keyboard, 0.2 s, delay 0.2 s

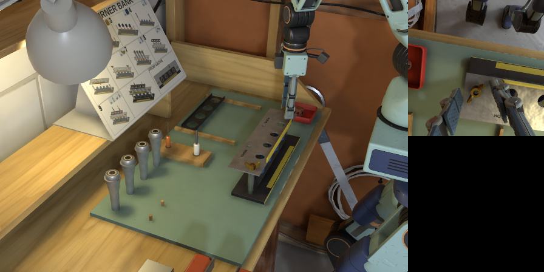R 257 709 1301, 1 100 0, 1 0 -100, 48. Base. Camera 835, 1 53 85, 100 -2 0

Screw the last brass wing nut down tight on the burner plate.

> q25
